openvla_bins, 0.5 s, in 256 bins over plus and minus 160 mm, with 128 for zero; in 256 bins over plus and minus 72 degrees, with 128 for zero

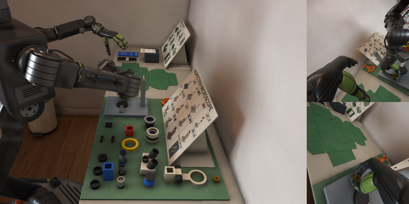R -171 -42 1381, -7 84 54, 80 -27 53, 17, tips 16 31 124, 24 62 125, 6 64 125, -10 40 60, -21 40 54. L -209 -290 1395, 39 88 28, -79 17 58, 96, tips 15 12 123, 21 -106 124, 4 -106 125, -13 -107 122, -28 -104 102. Base. Camera 778, 6 -84 -54

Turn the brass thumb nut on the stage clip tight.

128 128 128 121 215 184 5 128 127 128 129 130 129 128 130 129 128 129 127 128 129 127 128 128 128 128 128 128 255 128 128 128 128 128 128 128 128 128 128 128 128 128 128 128 128 128 128
